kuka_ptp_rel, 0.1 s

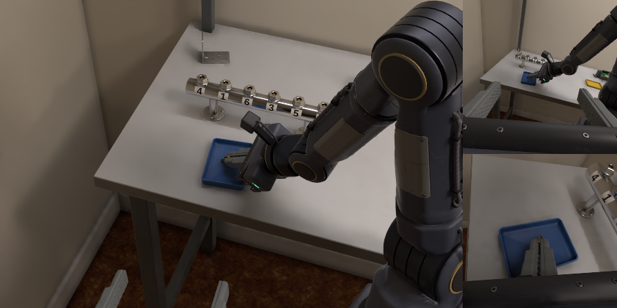R joints 129 -24 100 141 -9 -25 169, 411 -360 32, 69 -32 -64, -15 -94 32, 2. L joints 2 2 1 119 65 71 70, 360 47 255, 9 -98 -18, -98 -12 13, 110. Torso joints 430. Camera 185 394 894, 20 -65 -73, -95 -31 2

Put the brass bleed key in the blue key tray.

R: GRIP(17.7)
